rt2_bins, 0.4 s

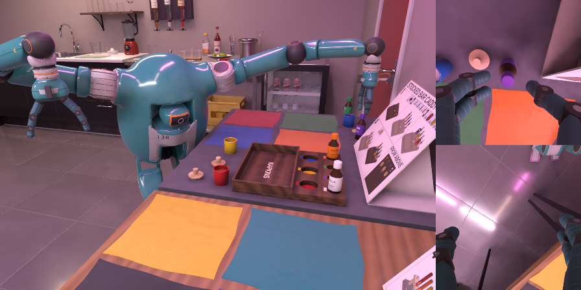R 328 -380 192, 0 0 -100, 0 100 0, 126, tips 0 -75 146, 12 74 147, -12 74 147. L 398 718 130, 1 0 -100, 82 -57 0, 46, tips 0 32 145, 12 -31 146, -12 -31 147. Base. Camera 1298 -259 485, -86 33 -38, 37 93 -2

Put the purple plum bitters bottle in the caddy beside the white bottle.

0 128 128 128 128 128 128 0 128 128 128 128 128 128 128 128 128 128 128 125 128 128 128 174 128 125 128 128 129 128 128 130 128 128 128 128
